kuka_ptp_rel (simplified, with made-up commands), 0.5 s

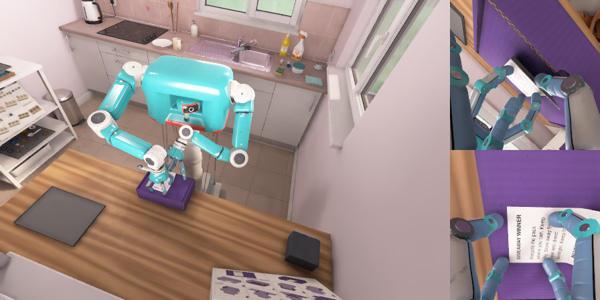R joints 73 20 -72 83 74 -87 -55, 443 -22 949, 1 0 -100, -64 77 -1, 68, tips 0 -40 123, 42 0 124, 0 41 123, -38 0 122. L joints 37 13 -66 123 -3 -97 72, 369 -14 970, 69 -24 -68, -69 7 -72, 28, tips 0 24 124, 90 0 114, 0 -17 123, -90 0 113. Torso joints 536. Base. Camera 991 290 1840, -69 -5 -72, -16 98 10

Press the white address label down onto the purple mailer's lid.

R: PTP_REL {A1 0.00, A2 -0.03, A3 0.00, A4 -0.25, A5 0.04, A6 0.06, A7 -0.21}
R: GRIP(67.6)
R: SET_thumb({thumb_x 0.0, thumb_y 1.4, thumb_z -0.1})
R: SET_index({index_x -2.1, index_y 0.0, index_z -0.6})
R: SET_ring({ring_x -2.9, ring_y 0.0, ring_z 0.1})
L: PTP_REL {A1 -0.09, A2 -0.38, A3 1.67, A4 0.10, A5 3.07, A6 -0.84, A7 -0.77}
L: GRIP(18.8)
L: SET_thumb({thumb_x 0.0, thumb_y -3.0, thumb_z -0.5})
L: SET_index({index_x 3.6, index_y 0.0, index_z -3.3})
L: SET_ring({ring_x -1.3, ring_y 0.0, ring_z -1.1})
